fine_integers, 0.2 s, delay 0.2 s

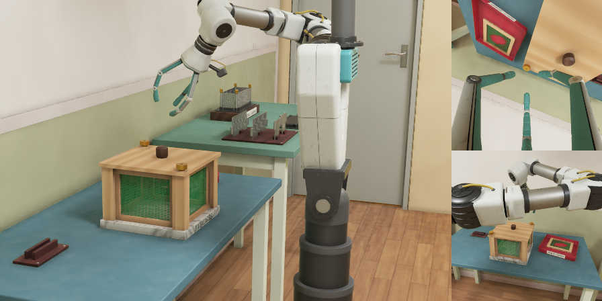R 517 -326 1079, 56 -14 -82, 24 97 0, 59, tips 0 -36 199, 31 18 200, -31 18 200. Base. Camera -210 1549 1407, 28 -93 -22, -96 -29 2
51737,-32593,107939,3040,25142,-1013,5932,0,-3580,19921,3149,1788,19966,-3119,1831,19966,0,0,0

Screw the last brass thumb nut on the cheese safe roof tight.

done
